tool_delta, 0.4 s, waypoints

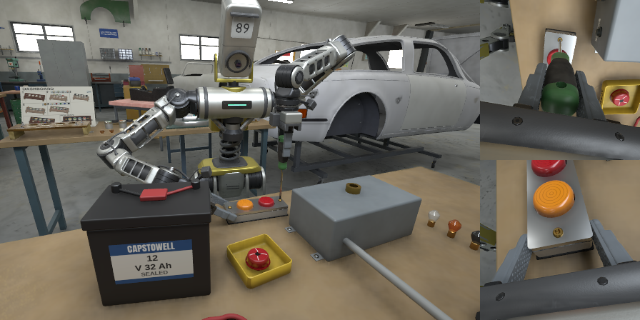R -26 398 661, 81 54 24, 29 0 -96, 71. L 135 220 708, 1 100 1, 20 1 -98, 34. Base. Camera 426, 1 34 94, 100 -2 0

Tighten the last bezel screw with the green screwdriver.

R500500500501498500489 L500498504499501583468 B500500500
